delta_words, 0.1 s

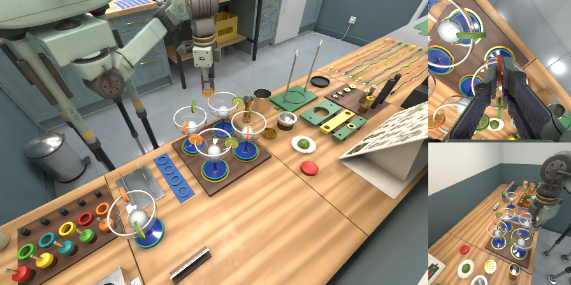R -39 384 601, 0 100 0, 18 0 98, 6. Base. Camera 605, -3 74 67, 100 5 0

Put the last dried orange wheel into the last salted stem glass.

R left 1 down 3 away 1 tipaway 0 open 1
